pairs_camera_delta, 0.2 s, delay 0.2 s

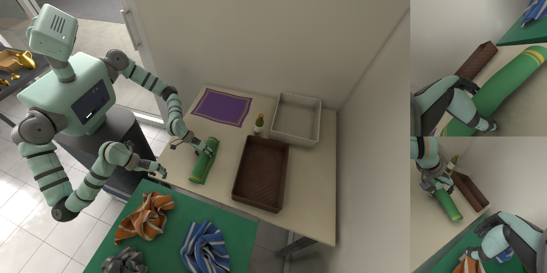R -191 157 787, 20 62 76, 96 1 -27, 31, tips 13 17 104, 17 61 106, 3 61 105. L -4 94 955, 28 66 70, -88 -11 46, 64, tips 12 -1 105, 18 -78 106, 4 -77 105. Base. Camera 838, -7 -61 -79

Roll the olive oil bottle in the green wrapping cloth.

R: position x=+0 y=+0 z=+0 grip=+1 thumb thumb_x=+0 thumb_y=+0 thumb_z=+0 index index_x=+0 index_y=+0 index_z=+0 middle middle_x=+0 middle_y=-1 middle_z=+0 | L: position x=-1 y=-4 z=-6 rotation rx=-1.5 ry=+0.9 rz=-1.2 grip=-1 thumb thumb_x=+0 thumb_y=+1 thumb_z=+0 index index_x=+0 index_y=-1 index_z=+0 middle middle_x=+0 middle_y=+0 middle_z=+0 | base forward=+0 left=+0 turn_left=+0.0
